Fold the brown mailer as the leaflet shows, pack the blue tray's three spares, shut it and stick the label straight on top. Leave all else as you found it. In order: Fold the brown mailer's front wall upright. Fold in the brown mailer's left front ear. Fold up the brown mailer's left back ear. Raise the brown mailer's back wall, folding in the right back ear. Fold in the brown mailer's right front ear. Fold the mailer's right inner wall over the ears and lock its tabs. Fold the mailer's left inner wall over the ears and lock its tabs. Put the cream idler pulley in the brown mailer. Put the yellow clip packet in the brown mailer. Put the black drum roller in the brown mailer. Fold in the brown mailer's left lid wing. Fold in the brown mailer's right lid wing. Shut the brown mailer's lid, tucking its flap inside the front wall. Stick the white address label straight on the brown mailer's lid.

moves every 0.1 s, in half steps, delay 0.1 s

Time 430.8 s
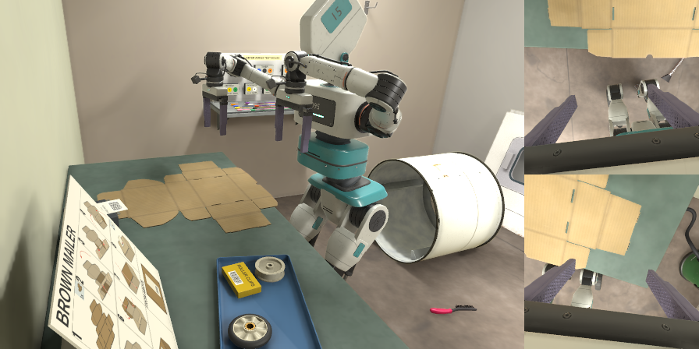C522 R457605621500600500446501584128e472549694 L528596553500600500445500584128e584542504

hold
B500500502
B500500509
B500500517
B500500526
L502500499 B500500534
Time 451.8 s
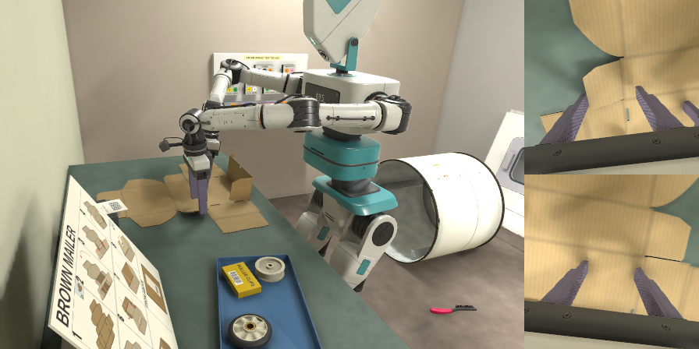C522 R450639566483598492459500591083e470549642 L457632515505599510459493591085e526557501

R499536503 L478480541507502500460
L483490526509500511500
L487492510511498519464
L488490503513498522500
L486494515516498519500
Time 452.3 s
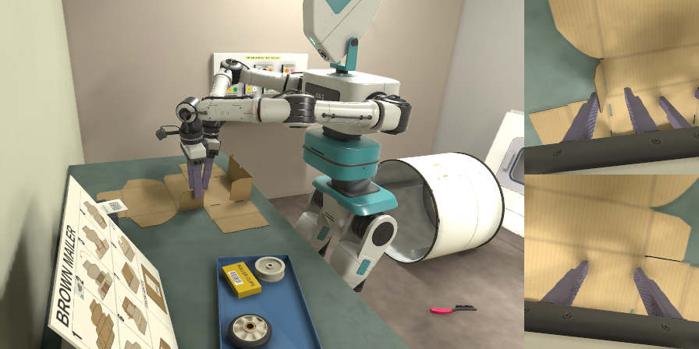C522 R450639566484598492459500591083e470549642 L454626522497599516460484590045e529554494

L479504538517500513500
L474518550517500509500
L477532547515500505500e494520510
L480538540511500503500
L480540537
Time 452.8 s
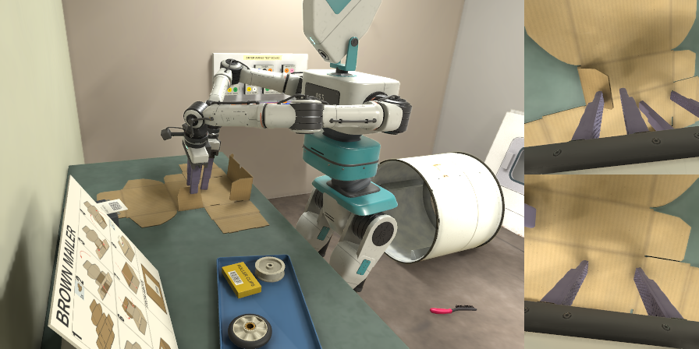C522 R450639566484598492459500591083e470549642 L449628531487595529462468587030e530557493

L482536529
L489528516
L492518507
hold
hold
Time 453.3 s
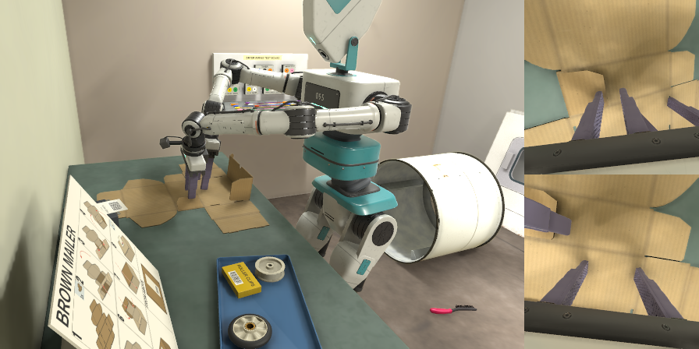C522 R450639566483598492459500591083e470549642 L446635538486594530462467586030e527562499

L509482480
L524458462
L537454452493500497500
R499534503 L545466459487500494500
R498518501 L549486480490500494500e525464464
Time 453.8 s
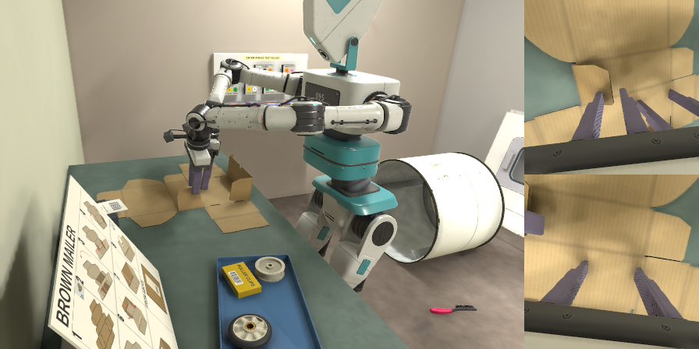C522 R450639566483598492459500591083e470549642 L453627530487595527462470587030e533554488

R495498503 L547506497495500496525e524474470
R472478524501500497500 L531516512488498500500
R445460545500500493500 L512518523476498507500
R428466555499500487500 L501520529471498510500
R424486552499500479500 L501526525470498509500
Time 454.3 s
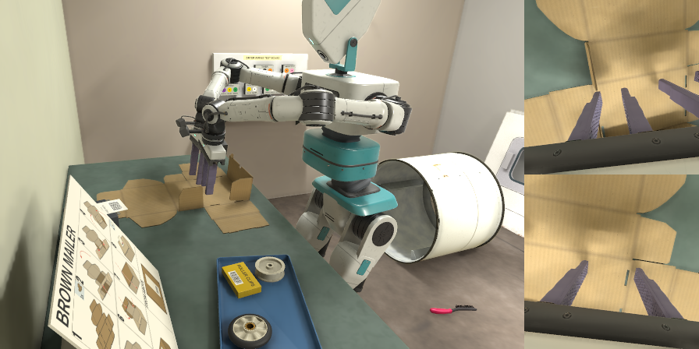C522 R442633572488599493459502591084e471549648 L462629533485598512461483590054e534547488

R432510543501500478500 L502544522473498505500
R446526535501500483500 L502558522474498504500
R469522518499500491500 L502548515485498502500
L501530506
L502528499
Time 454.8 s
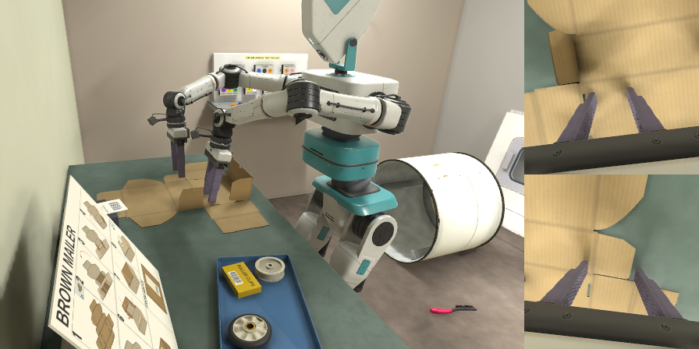C522 R428636581504600493459508591084e470555646 L462639538481598491459500591054e529547498

L504536500
hold
R496504500
hold
hold
hold
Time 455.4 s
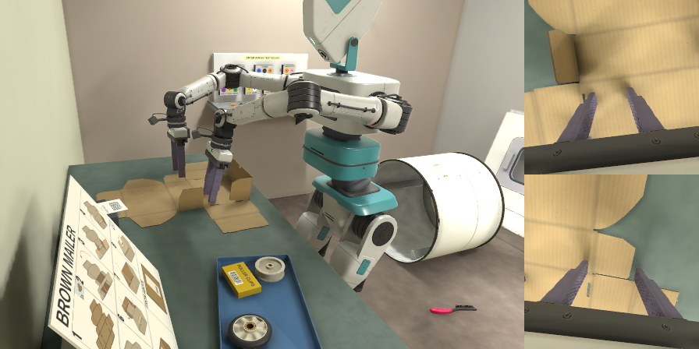C522 R428636581503600492459508591084e470555646 L462639538480598491459500591054e529548498

hold
R495504499
R493506497
R493506497
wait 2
R499506498
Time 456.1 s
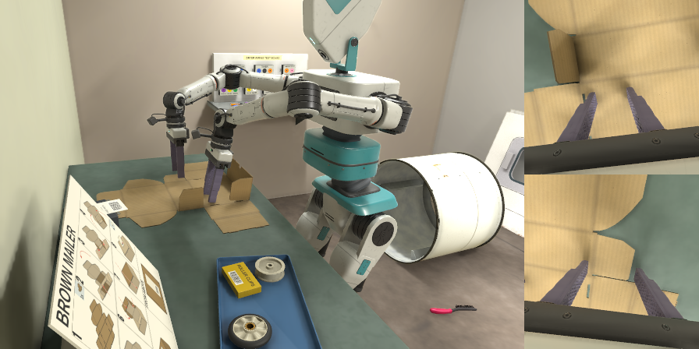C522 R428636581503600492459508591084e469555645 L462639538480598491459500591054e529548498

R499518494
R498526492
R500520488
R501508486
R503506482
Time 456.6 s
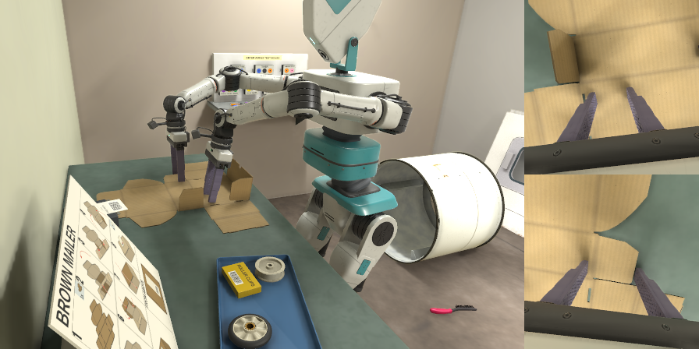C522 R428639580502600493460507591084e469556643 L462639538480598491459500591054e529548498

R505506481
R506504478 L504536500
R504502479
R505496481495498496500
R505492481e498494492
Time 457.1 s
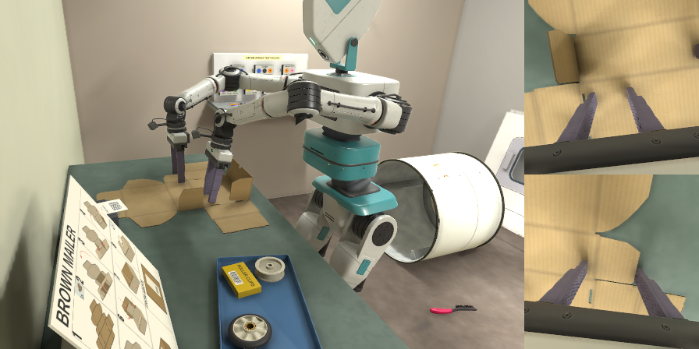C522 R428640579502600495460505592085e469556642 L462639538480598491459500591054e529548498

R507484480496498493500e500486488
R507478477498498492500e501492486
R508476474498498492500e501496486
R510472473497498490500e499490479
R513468467498498489500e502492476
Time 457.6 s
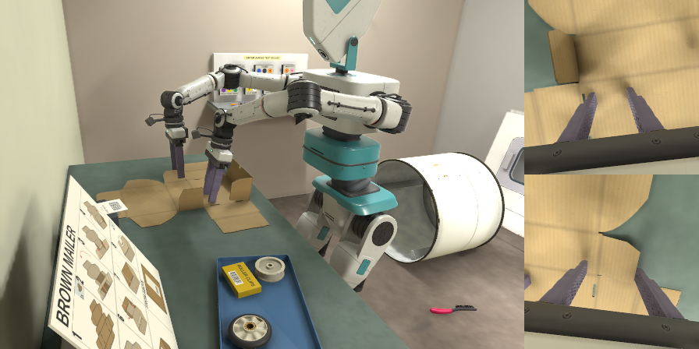C522 R429633578506600497460505592085e469553638 L462639538480598491459500591054e529548498

R513472467498498489500e502496476
R504488491496498493500e501500502
R491510517493498500500e501502532
R484544528491498505500 L504536500
R486566523492500510500 L504536500
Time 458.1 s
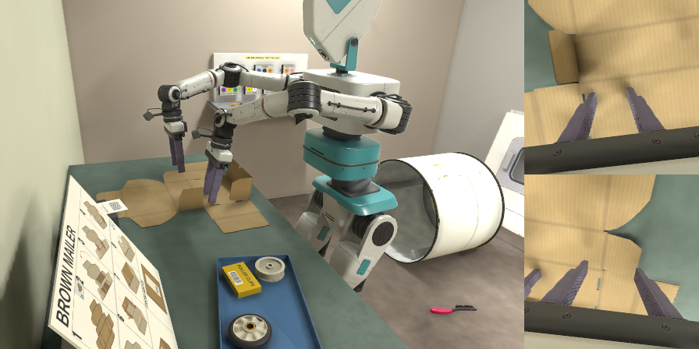C522 R429630578507600496459507591084e469552637 L462639538480598491459500591054e529548498

R497544502498500504500
R505502481501500495500
R509474472503500489500
R511466468503500489460
R515466459503498489460
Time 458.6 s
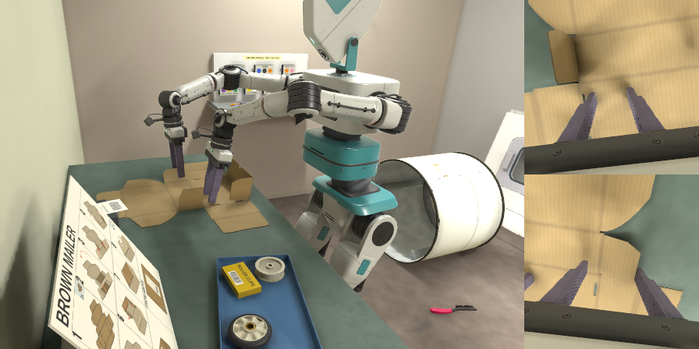C522 R429632577509599497460507592085e469554636 L462639538480598491459500591054e529548498

R517474455503498489460
R510486471509498495500 L504536500
R500494496514498501460 L504536500
R496498505510500501460
R497500502504500500460 L503536501
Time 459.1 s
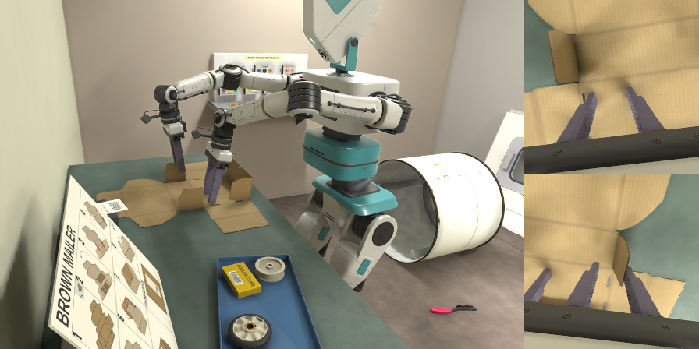C522 R432627572512599505459501591045e470553627 L462639538480598491459500591054e529548498

R497502499500500500460
R496504498500500500500
hold
hold
hold
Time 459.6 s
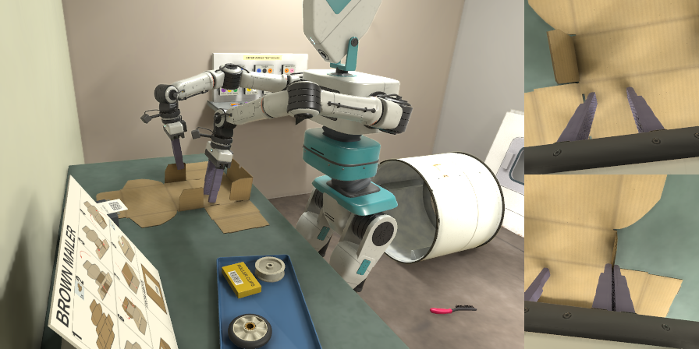C522 R432627572512599506460499592002e470552626 L462639538480598491459500591054e529548498

hold
R502504499494498513500
R507504503488498526500
R509506504485498530500
R509506504484498528500e508474576
R509508504487498529500
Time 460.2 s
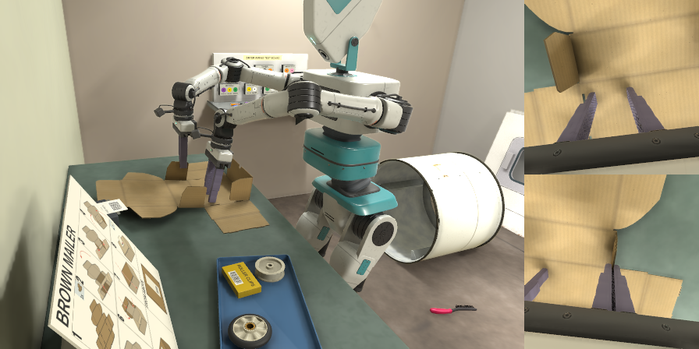C522 R435626574490599497460499592002e471546643 L462639538480598491459500591054e529548498

R509508504487498529500
R510510506485498530500
R510510506485498530500
R509512504487498529500
R509512504489498528500
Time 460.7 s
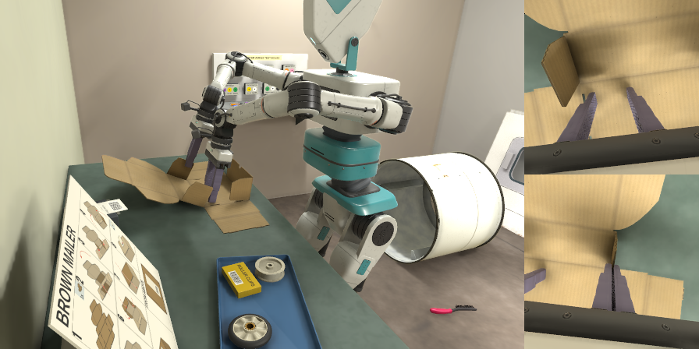C522 R438626575462591484460499592002e474543657 L462639538480598491459500591054e529548498

R509514504487498529500
R509516504488498526500
R515524505492498514500
R521534508
R528544511e499510505
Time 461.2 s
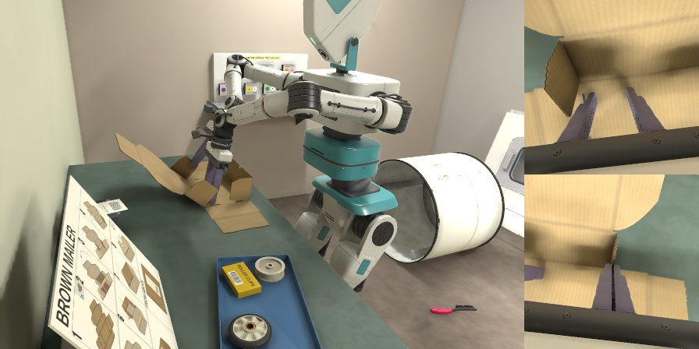C522 R441627577443579476460500592002e475546662 L462639538480598491459500591054e529548498

R536556513e497512499
R537566515e496518500
R534572514e495522496 L503534501
R524576509 L500520500e499500503
R516576504506496487500 L499500498499502498482
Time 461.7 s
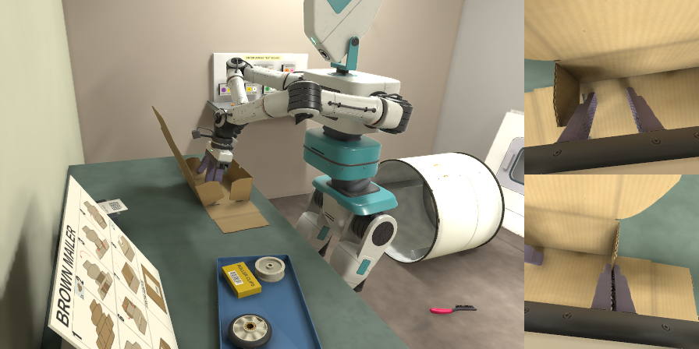C522 R448633579441577475461500592003e474550663 L462639538480597491459500591054e529548498

R507558500 L508468498494502510500
L515438498490500527500
L521426497487500533500
L524430493486498532500
R504534507 L527440484488498531500e536432497
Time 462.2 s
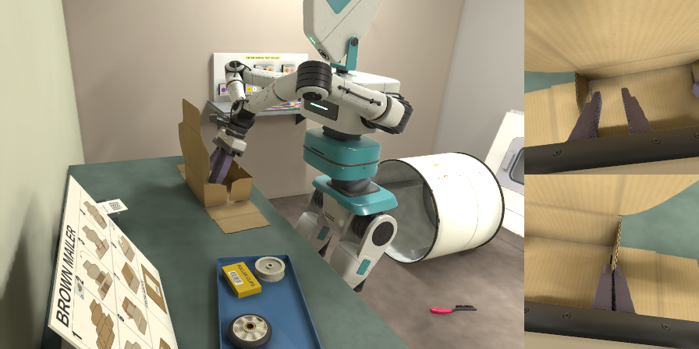C522 R448638579442577474460500591002e474553662 L467623537458589482459500591036e536531495

L531458470487500529500
L531488458486500527500
L530518456488498523500
L525558476494498513500
L516584495499500505500e466550509
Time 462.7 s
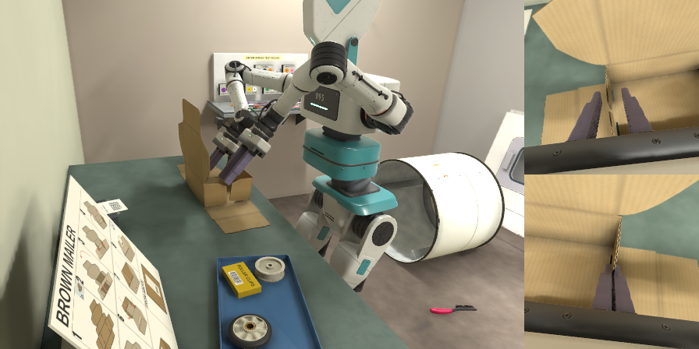C522 R448638579442577474459500591002e474553663 L476621529440575473459500591036e541524493

L507560503
L499522503
hold
L497504499499500498464
hold
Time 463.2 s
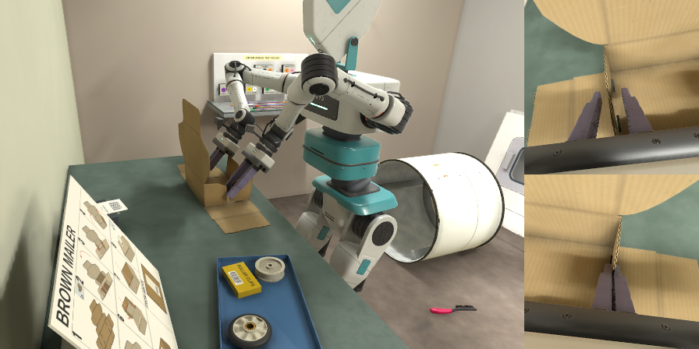C522 R448638579442577474459500591002e474553663 L477631529438574473459500591036e536531494

hold
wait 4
L499502498
hold
hold
L491520493505500485505
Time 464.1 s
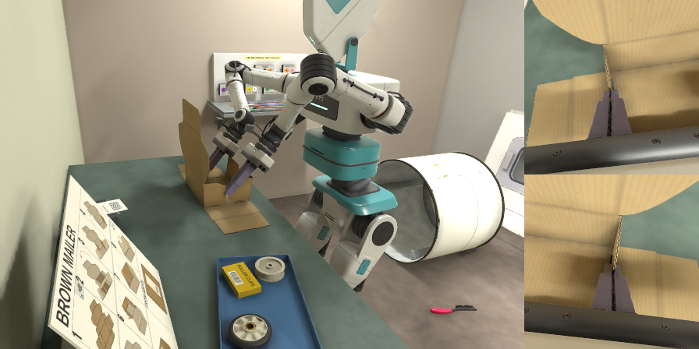C522 R449638579443578474459500591002e474553662 L477631529439574472459500591002e536531495

L485534490511500475500
L489534493510498478500
L491530496506498487505
L493524497501498495500
hold
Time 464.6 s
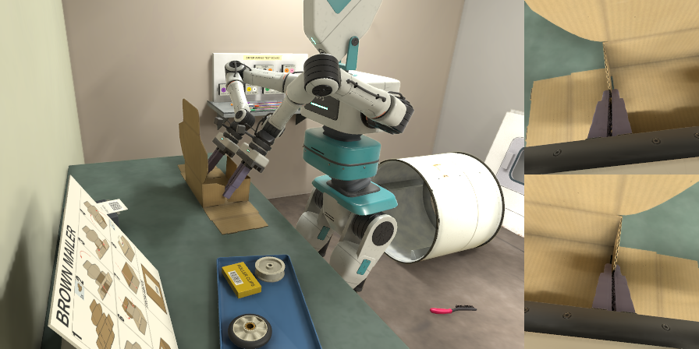C522 R449638579442578474460500592002e473553662 L476633528447581476459500591003e537531492

hold
hold
hold
R499518503 L496516498501498497490
R495506499506498490538 L496514498
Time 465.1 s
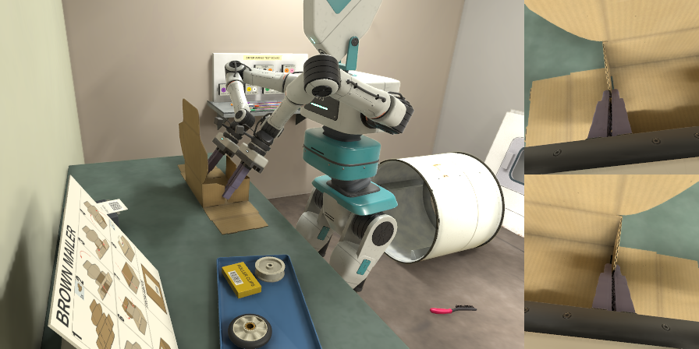C522 R449638579442578474460500592002e473553662 L476633528447581476459500591003e537532492

R495502499
R499502498
hold
hold
L501512497
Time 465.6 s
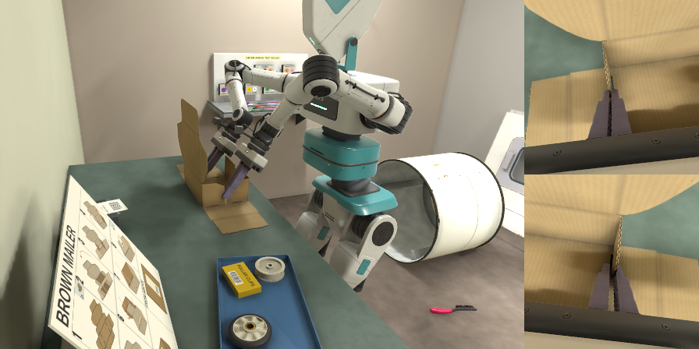C522 R448638579445580475459500591030e473551662 L475633528447582476458500591002e537531492

hold
hold
R500498496501500497500
R509484476502500487500
R517470455504498479500
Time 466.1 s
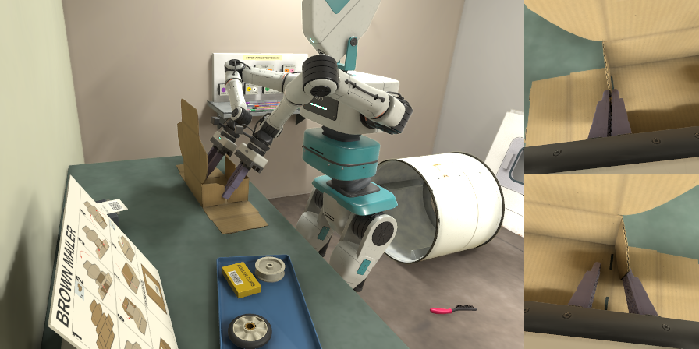C522 R448638578446581476459500591040e473551662 L475633528447582476458500591002e537531492

R519478449502496476500
R515494451496496474500
R501502455493496476500
R488500456494496478500
R478498459491496482500
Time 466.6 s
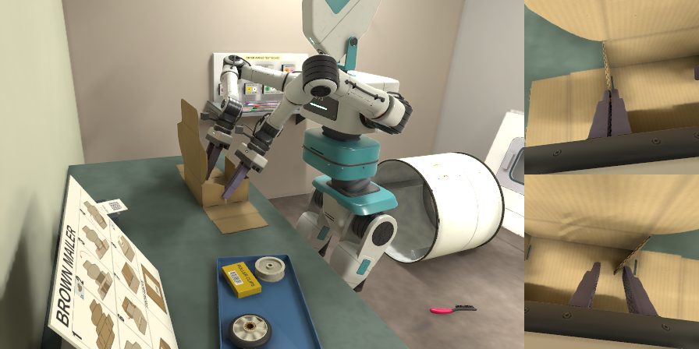C522 R451633565468591473458511590040e472547653 L475633528447582476458500591002e537531492

R473498467490496487500
R480500482493498492500
hold
hold
R502496503501500502500
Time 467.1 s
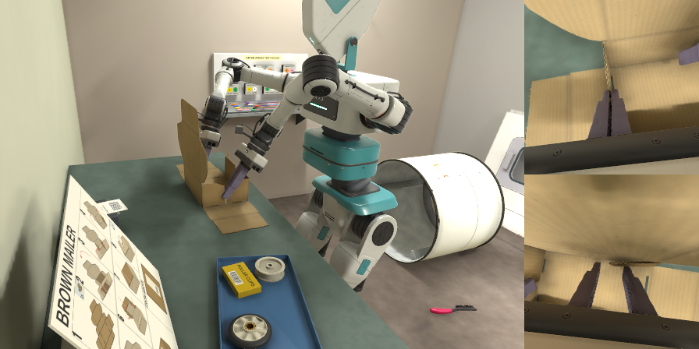C522 R447632559477592468457520588040e471549652 L475633528447582476458500591002e537531492

R516474519510500501500
R527448537518502499500e512454504
R523426547522502494500
R516422546523502491500
R509450530
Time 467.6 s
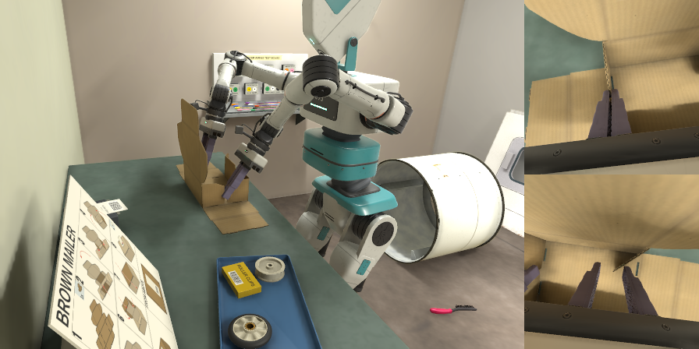C522 R452622566478595478458511590040e473541653 L475633528447582476458500591002e538532492

R502484511505500497500
hold
hold
hold
hold
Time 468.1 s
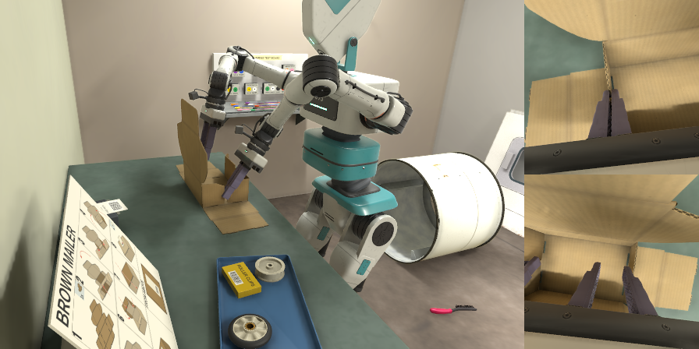C522 R453615570480597484459506591040e475537654 L475633528447582476458500591002e538532492

R500502500
hold
R500500500
hold
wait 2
R523502535501500497460
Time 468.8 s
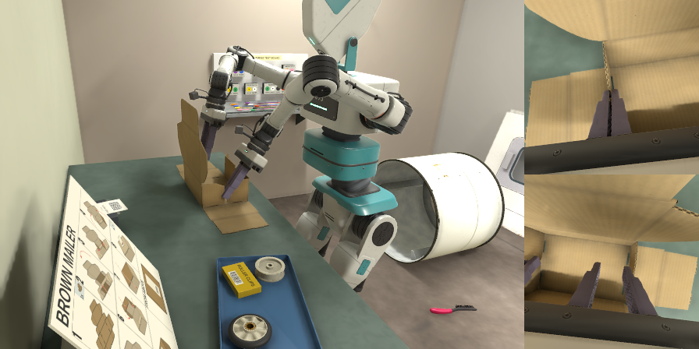C522 R453615570480597484459506591040e475537654 L475633528447582476458500591002e538532492

R547502570501500495500
R554502582501500495500
R555502581503500493500e532506577
R555502581505500492500e535510574
R554506579503500493500e540520574
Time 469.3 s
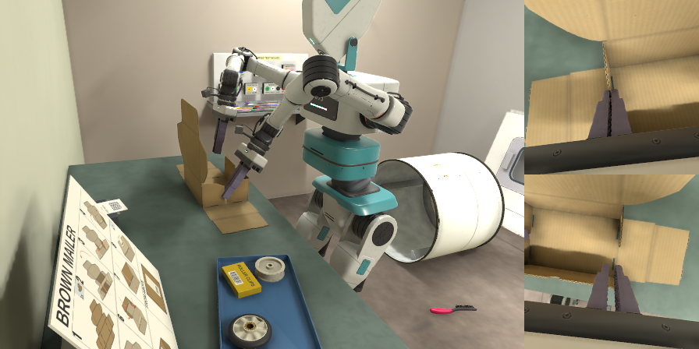C522 R466615589484598485459507591000e482540675 L475633528447582476458500591002e537531492

R548524572503500493500
R538544559503500493500
R520570537
R497582514
R462562495499500494500
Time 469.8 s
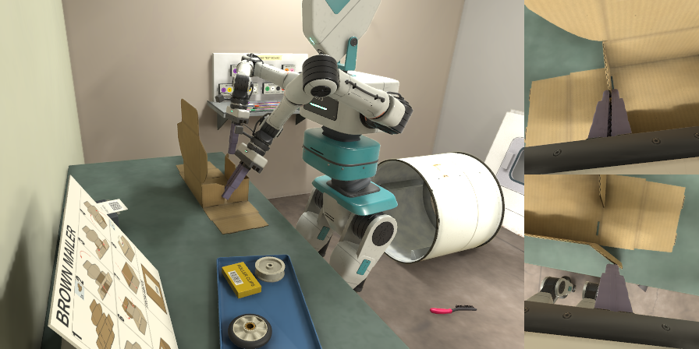C522 R475623603487598486459508591000e489548687 L475633528447582476458500591002e537532492

R424518473493498492500e482496478
R419500455489498486500
R435498441489498478500
R460502429497498476500
R485506420504498476500
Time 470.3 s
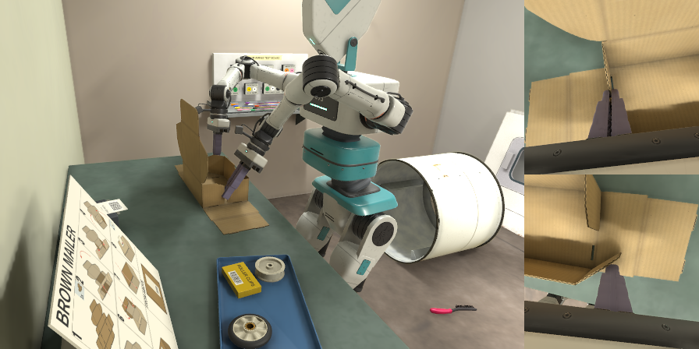C522 R459631594503598480460519590000e479548673 L475633528448582475457500590002e537532492

R511510421511498479500
R534512433517498485500
R555514451519498493500e480486416
R563514469520500498500e490482436
R542510489e496490465
